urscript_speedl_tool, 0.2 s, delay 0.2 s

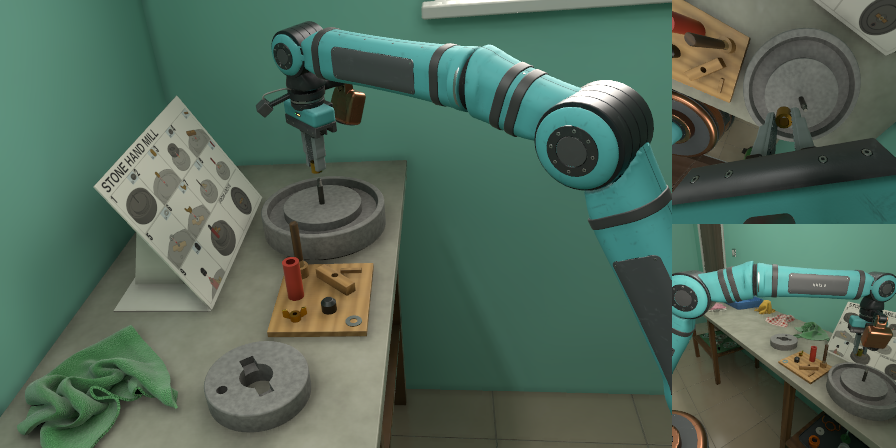R -98 561 1187, 0 100 0, -56 0 83, 21. Camera 736, -5 51 86, 99 10 0

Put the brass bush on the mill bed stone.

speedl(in_tool([-0.002, 0.001, 0.008, 0.00, 0.00, 0.00]), a=5)
rq_move(255)
